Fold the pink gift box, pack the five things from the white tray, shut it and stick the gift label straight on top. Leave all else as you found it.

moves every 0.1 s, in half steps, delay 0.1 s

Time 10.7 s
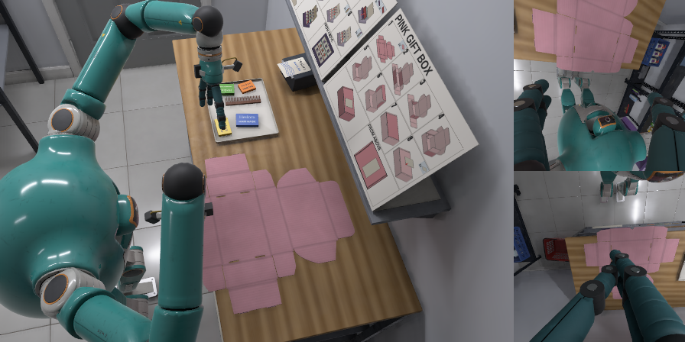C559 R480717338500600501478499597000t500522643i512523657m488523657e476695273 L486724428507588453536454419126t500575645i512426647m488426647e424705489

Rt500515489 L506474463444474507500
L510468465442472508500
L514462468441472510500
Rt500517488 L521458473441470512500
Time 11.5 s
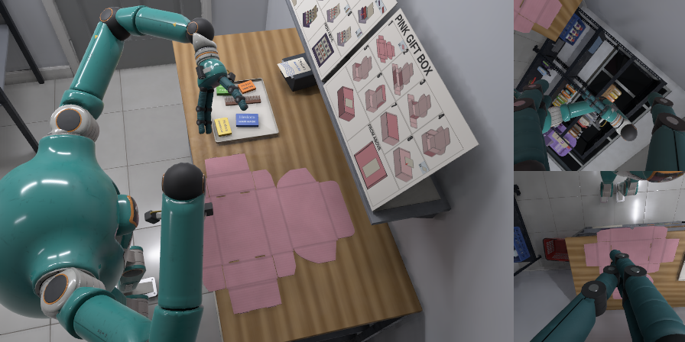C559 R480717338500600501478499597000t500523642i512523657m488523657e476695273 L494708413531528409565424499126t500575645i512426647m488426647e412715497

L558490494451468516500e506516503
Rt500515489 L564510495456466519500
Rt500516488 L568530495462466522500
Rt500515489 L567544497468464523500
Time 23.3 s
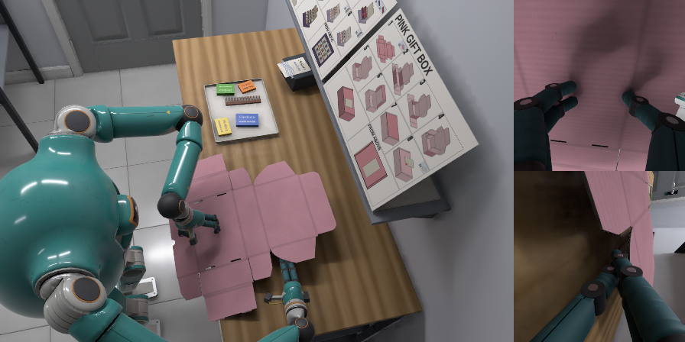C559 R544818354493550586496413550000t500523642i512524658m488522657e484771270 L479819382534594508409535479060t500539646i512462647m488463646e464765452

R487510553506500501500t500516489
R491506539t500514490
hold
R500500502t500516489m500486498
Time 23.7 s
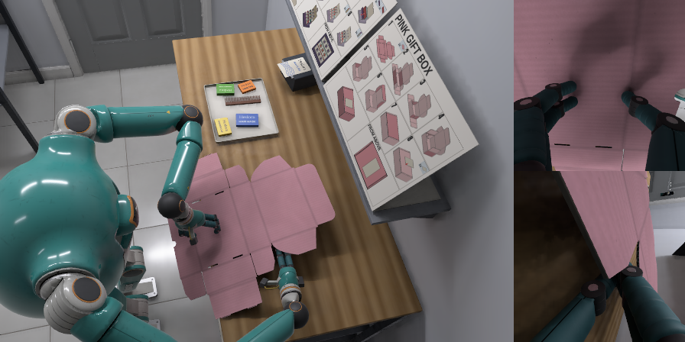C559 R542821365492547588496412547000t500523642i512524658m488522657e485775275 L479819382534594508409535479059t500538645i512462647m488463646e464765452

Rt500514490m500484497
R500500500
R502500500504500501500t500516489m500487498 L502502500499500508500
R504500503510500500500t500515490m500487498 L504506501494498521500
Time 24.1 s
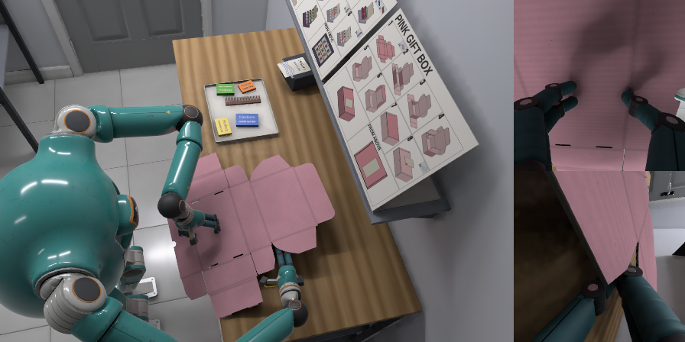C559 R542820366492547588496412547000t500523643i512524658m488521657e485775275 L479819382534594508409535479059t500538645i512462647m488463646e464765452

R505500505512498500500m500488498 L506508501491498529500
R505496507512496502500t500516488m500488498 L506506501491500529500t500501500
R505490507512496502500t500515490 L506508501493500529500
R503488505510496502500i500490499 L504510501495502528500
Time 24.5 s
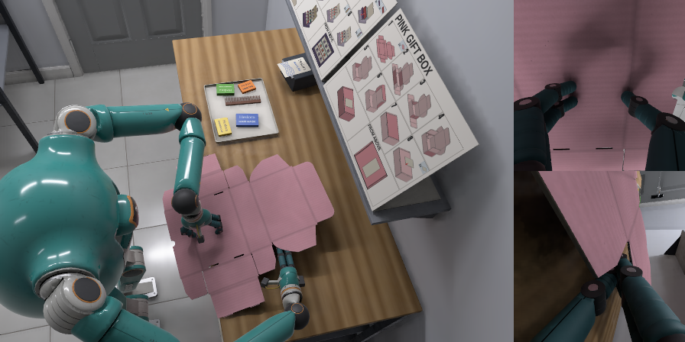C559 R542820367491540591496408540000t500523643i512524658m488522657e484778278 L480819383517598503404517477059t500538645i512462646m488463646e463766455

R504484503508494501500t500516488 L502512502496506526500
R506482503504494501500t500514490 L502512502496510524500m500499501
R504478503502492500500i500490499m500488498 L501514506497522520500
R496474501502488500500t500515489e513480508 L502514513499542518500i500500502
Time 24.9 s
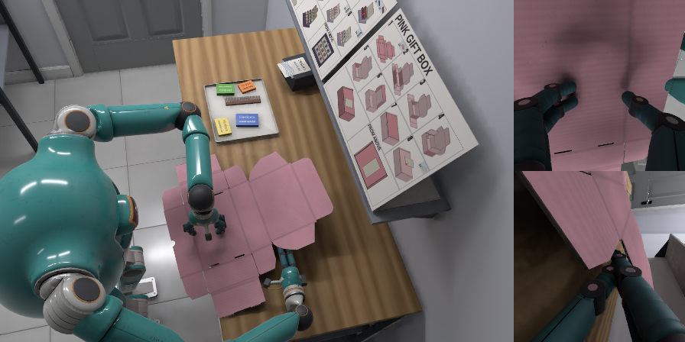C559 R543817367487535593495406534000t500523643i512523658m488521657e485779281 L481818383501600500402501480058t500539645i512462645m488464646e463765455

R488470500500484500500t500516488 L505516519500560514500m500496502
R482466497500482500500t500515489 L508518522500572510500m500493502
R476468496500484500500 L512518524501582506500m500490502e501486506
R474472496498484500500 L518518525502592502500i500497503m500486502e503482507
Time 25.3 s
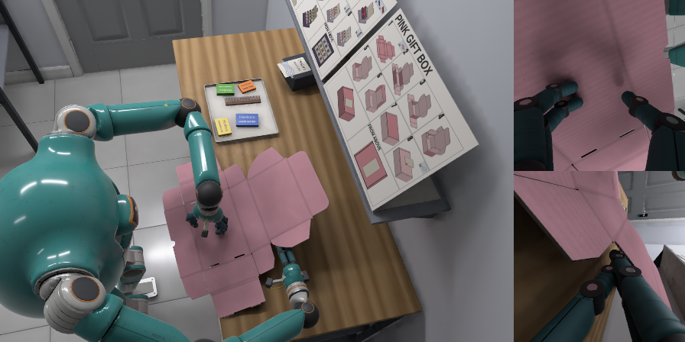C559 R540811367477534591491406533000t500522643i512522658m488521657e488775283 L482817386495600501402495520054t500539645i512465645m488471645e463762457

R474476498496484499500 L521518522504592499500i500496503m500483503e503484505
R472478497496486501500t500517488 L523518518505586495500i500495502m500481502
R470480495496488499500t500515489 L522516514504576487500i500493502m500483502
R469486493494490497500t500517488 L519514509504564476500m500487500
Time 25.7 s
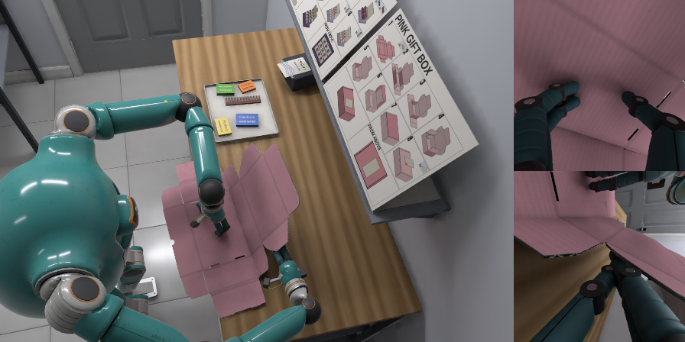C559 R534805366467536587487407534000t500522643i512522658m488521657e488772280 L487818391501600505436497577057t500539645i512466647m488464647e463758459

R469488493490494496500 L511512508508544467500i500492501m500494500
R467490492489494494500t500515490 L503512507513520460500m500506499
R467492492487494494500 L497512504514504452500i500492501m500509499
R467494492487496496500e493472468 L494512501516500444500t500496499i500501500m500501499
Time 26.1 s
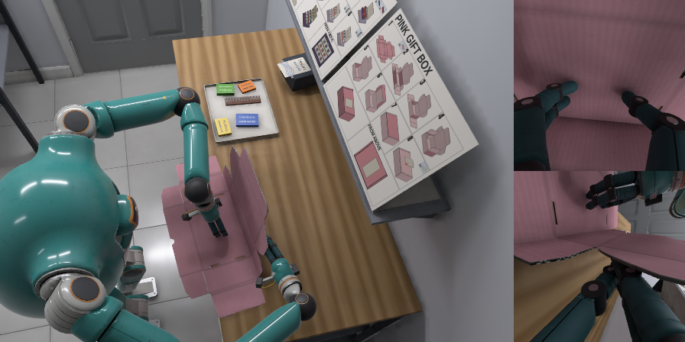C559 R527803364463543583482409539000t500523642i512523658m488521657e487768274 L489819392526596505465505594063t500539645i512463647m488453647e462756462

R465496492487498496500 L494514499516498444500t500491499i500507499m500502500
R465500490487500494500 L494514499512498451500t500489499i500509499m500502500
R463502490485500493500t500516488 L496512499510498463500t500493500i500507500m500503500
R461506489485500493500t500515490 L498510502508498479500t500499500i500504500
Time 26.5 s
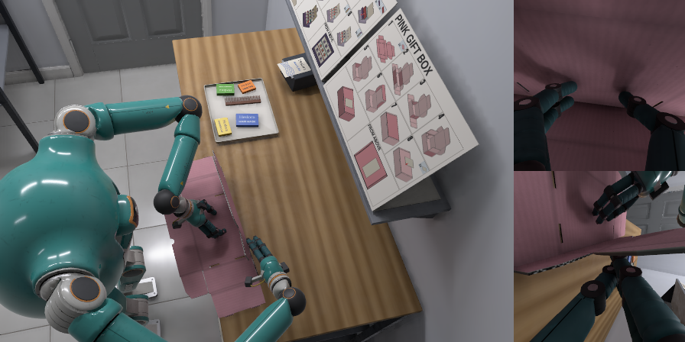C559 R519802362464552577478415547000t500523643i512523658m488521657e485763267 L488819391561578513468510594055t500533644i512464646m488458647e464761457

R461510491485502493500 Lt500503501i500502501
R463514492487502494500t500516489 L499508504502500498500t500505501i500500501
R465518492487502494500t500514490 Lt500505501i500500501m500499500
R467522492487502496500e493480485 Lt500506501i500499501
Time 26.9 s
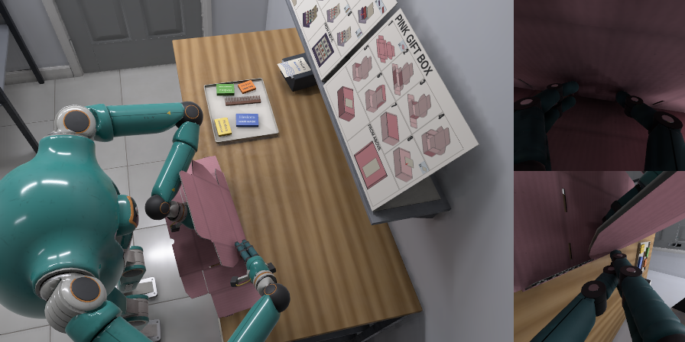C559 R511804360468562572475422557000t500523642i512523658m488521657e482758261 L488819391569571514469511594051t500531645i512465646m488460647e464763454

R468524495487500496500i500488498 Lm500498500
R472524495489500496500i500486498
R476522496492498499500t500514490i500485498 Lt500506501i500498501m500498500
Ri500482497
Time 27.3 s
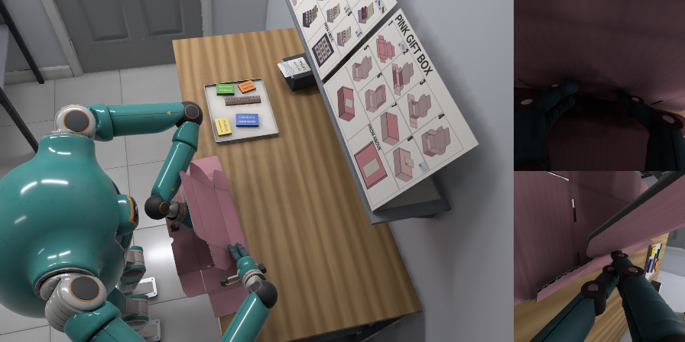C559 R507807359473569567473428564000t500524642i512525658m488522657e481755258 L488819391569571515469511594053t500532645i512465646m488459647e464763454

R493512503i500480497
R509502508500494502500i500478496
R531490511504492503500i500476495
R554480515508492503500i500480496 L502508502501498504500
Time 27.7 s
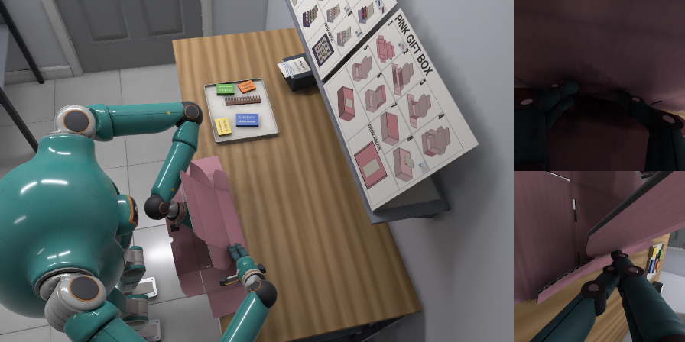C559 R507807359472569567474427564000t500524642i512524658m488522657e481755259 L488819391569571515469511594054t500533645i512465646m488458646e464763454

R566482515511496504500i500487498 L504508503500500510500
R567496510513500504500 L506508503497500520500
R564514503515504505500e512526535 L505508505495498530500t500504500
R563528501517508505500i500489498e509530532 L505510505493500539500
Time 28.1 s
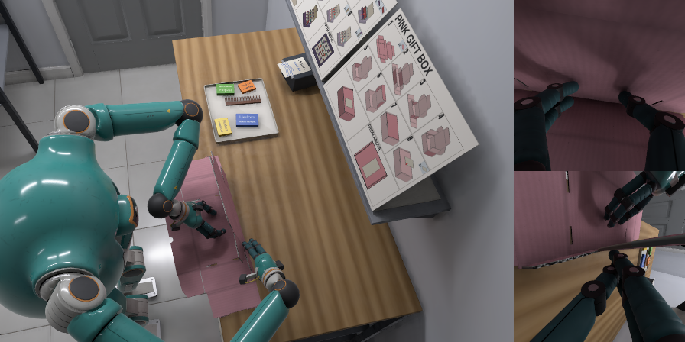C559 R519804362467562571475422557000t500524642i512521657m488522657e486760267 L488818391564576514468510594056t500535645i512465646m488457646e464762456

R556534493517512507500i500490499 L507510505490500547500
R548540482513516506500 L506510503489500555500
R541544464511518504500 L506512503488500559500
R532552447510522502500i500491499 L504512503487500561500
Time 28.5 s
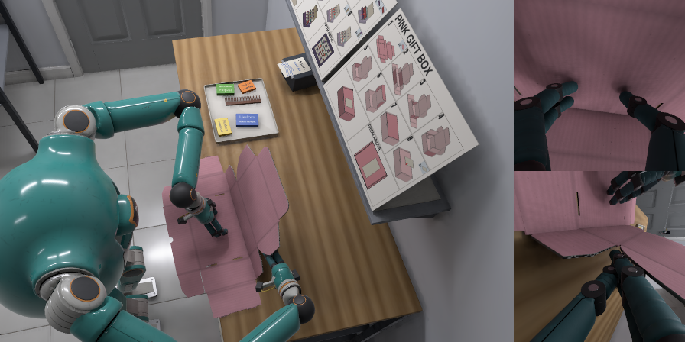C559 R532810360471552580483414549000t500524642i512523658m488522657e487767272 L490819392535593507465506594058t500536645i512464646m488457646e462757461

R521544449506520501500i500490499 L502512500490500549500
R511520473 L498510500496502524500
R503504494 Lt500499500i500500501e503496494
Lt500498500m500501500
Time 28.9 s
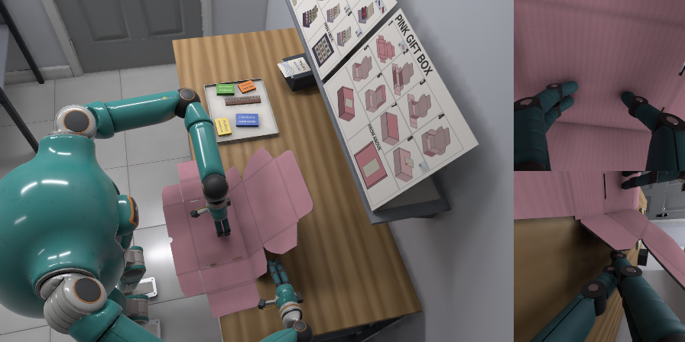C559 R537819351480547586490412546000t500523642i512523658m488522657e483773269 L490819392503600500464501593060t500538645i512464646m488457646e462757462

R498502500500500500500 Li500501500
R489508496496496499500 L496508499
R473514491489488496500 Li500501500
R460506485485488495500
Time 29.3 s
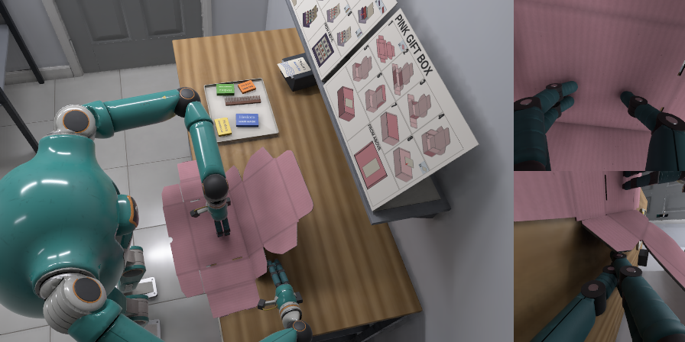C559 R536819351479548585489412547000t500523642i512523658m488522657e482772269 L490819392503600500464501593059t500537645i512464646m488458646e462756461

R457486480488494498500e485466455 Lt500500501i500500501
R452472482490498498500 Lm500499500
R444468492489500496500
R441472512489500496500 Lt500501500i500499500
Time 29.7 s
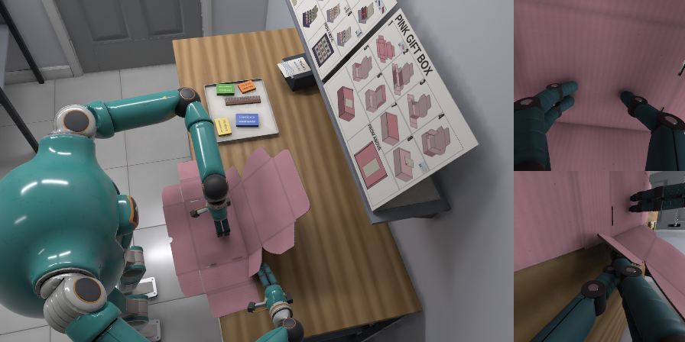C559 R526817347476557579484418554000t500523642i512523658m488522657e479766260 L490819392503600500464501593059t500537646i512464646m488458646e462756461

R446478533488500498500
R455484549488502498500
R463492552488506498500
R473500550488510498500e518476515
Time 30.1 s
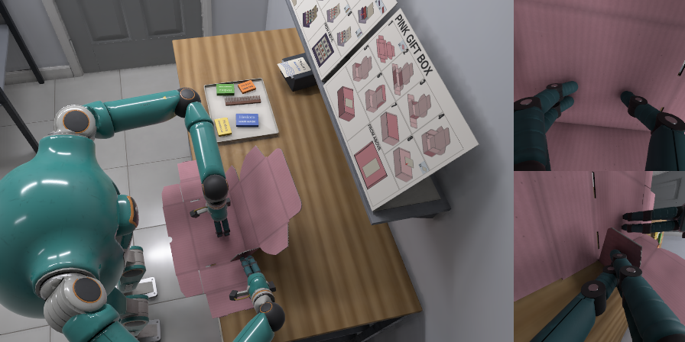C559 R515812353479565573482424562000t500523642i512523658m488522657e478759255 L490819392503600500464501593059t500537645i512464646m488457646e462756461

R485510550487512496500
R500516549489512496500
R507518542490512498500
R511516530492508499500
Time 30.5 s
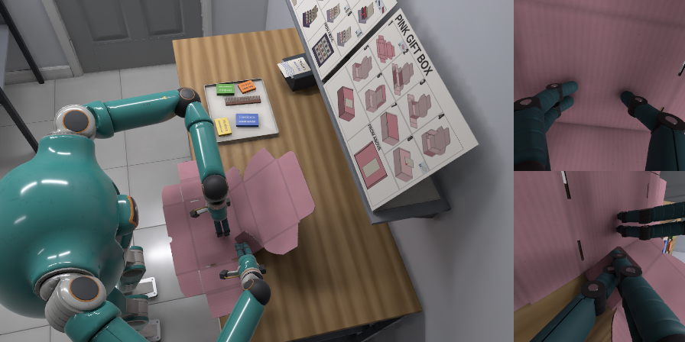C559 R511814364487572569486430570000t500523642i512523658m488521657e482756260 L490819392503600500464501593060t500537645i512464646m488457646e462756461

R511512520496504499500
R508504503
R502490486502498500500
R500480465508492501500
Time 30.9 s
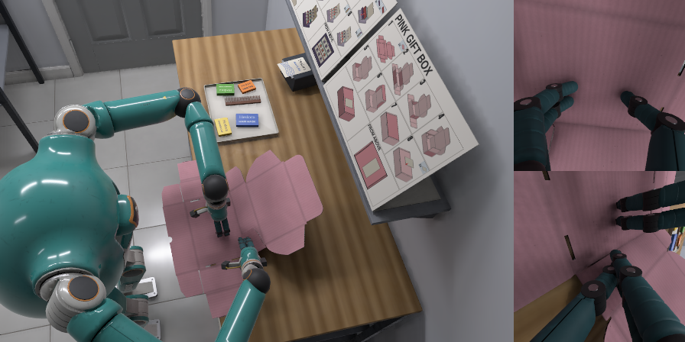C559 R513816368490574566489433573000t500523642i512523658m488521657e485756264 L490819392503600500464501593060t500537645i512464646m488457646e462756461

R502476441512486502500
R506484430515484505500
R509496435517486505500
R495506434517492505500
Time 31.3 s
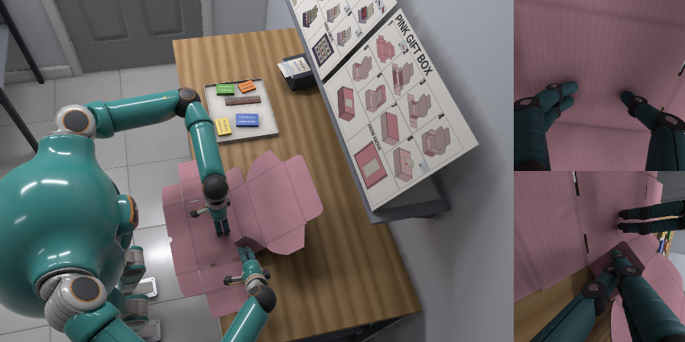C559 R513812357483568571484427566000t500523642i512523658m488521657e479757257 L490819392503600500464501593060t500537645i512464646m488457646e462756461

R466508429517500505500e445498442
R433506428519506505500e427482429
R412504432519510505500
R402504443519510505500
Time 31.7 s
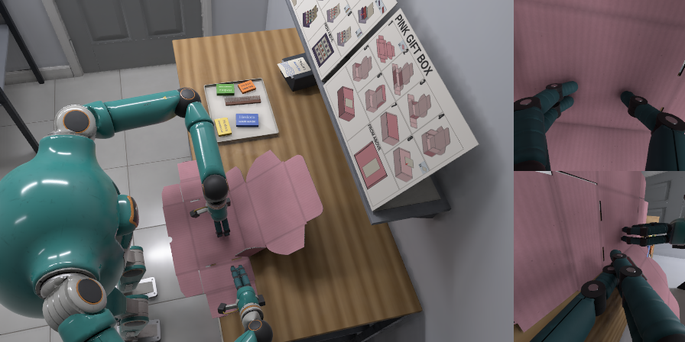C559 R506813342480557580486418555000t500523642i512523658m488521657e467757245 L490819392503600500464501593060t500537645i512464646m488457646e462756461

R400508458519508505500
R398514470520506503500e430480461
R393520475522506504500e434484468
R394524480522506504500
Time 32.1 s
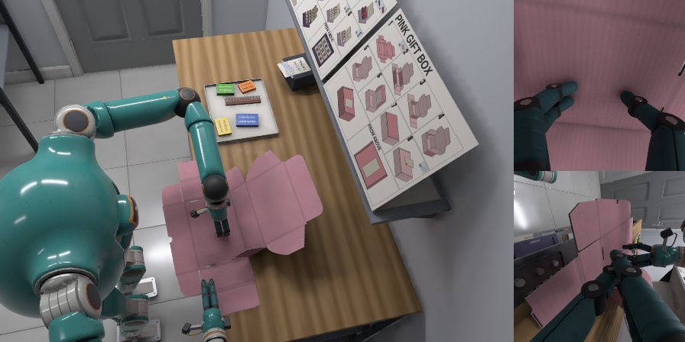C559 R484814332484544588492410544000t500523642i512523658m488521657e449751232 L490819392503600500464501593060t500537645i512464646m488457646e462756461

R403528483522506504500e429524476
R417536496522508504500e422560482
R433552513524508504500e411606497
R451566534524510502500e408638519 Lt500499500
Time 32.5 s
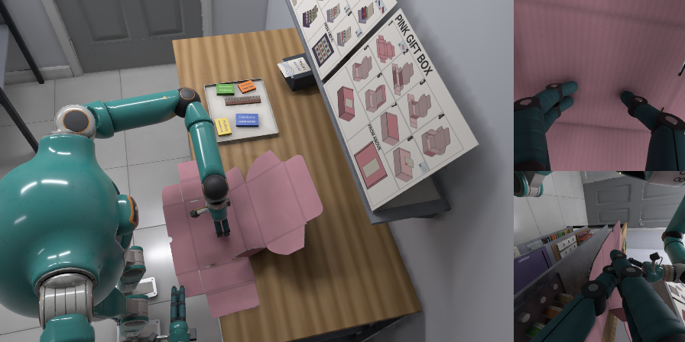C559 R463821329489529595496404529000t500523642i512523658m488521657e433756227 L490819392503600500464501593060t500537645i512464646m488457646e462756461

R464572557522510502500e412648542
R484562578518512501500e431638561
R521540593510514502500e470610566
R541512582504512501500
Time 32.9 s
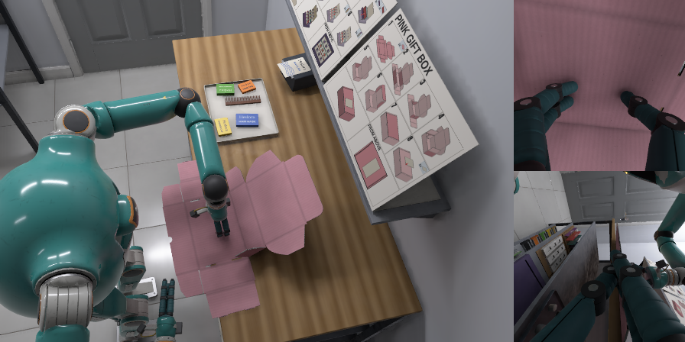C559 R455835341496512599499401512000t500523642i512523658m488521657e415787236 L490819392503600500464501593060t500537645i512464646m488457646e462756461

R535488547 Lt500501500
R519472518498500502500
R507456505496498501500m500487498
R504446501492498499500m500485498 Lt500499500
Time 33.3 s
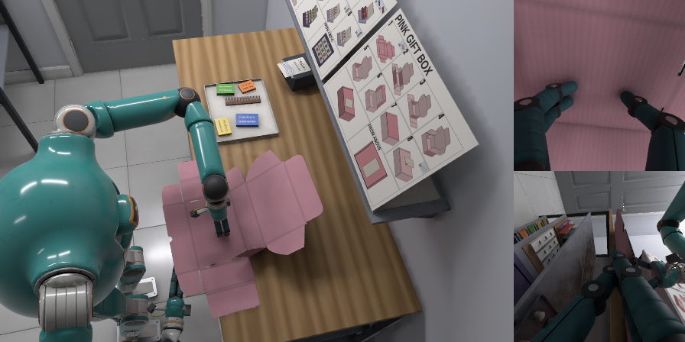C559 R462833352501510599500401510000t500523642i512523658m488521657e418795242 L490819392503600500464501593060t500537645i512464646m488457646e462756461

R504444501490500498500m500484497e536448468 Li500500501m500501500
R511446504490498500500t500516489 Lt500497500i500500501m500502500
R521448506488494500500t500515490i500490499m500483496 Li500501501
R535450508484490499500
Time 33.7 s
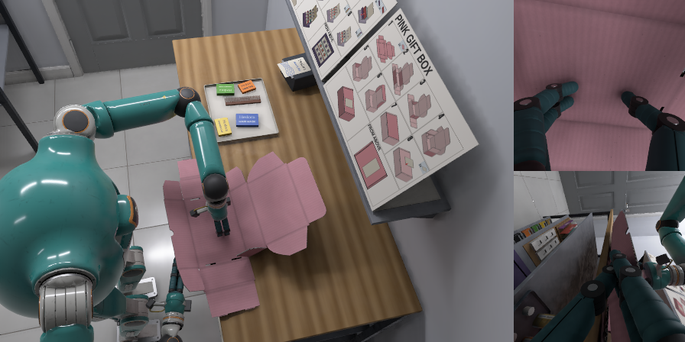C559 R463823353500517599501401517000t500523643i512523658m488519657e425786236 L490818392503600500465501593060t500538645i512465645m488458646e462755461

R547456512476484498500
R558464514466482496500t500516488m500491498 Lt500498500i500500501
R565478513462486496500t500515489m500494499e615414526 Lm500499500
R565490511462490496500m500495499e592436534 Lt500501500
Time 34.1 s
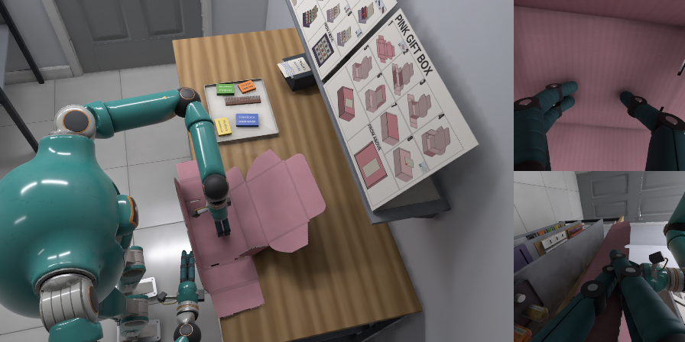C559 R472813355490534594496406534000t500523643i512522658m488518657e448769236 L491819392503600500464501593057t500536645i512464646m488459646e462756461

R561502513466494496500t500516488 Li500499501
R553508511472498495500t500515490m500494499 Lt500502501
R535510506482498497500
R512508502496500499500t500516489 Lm500499500
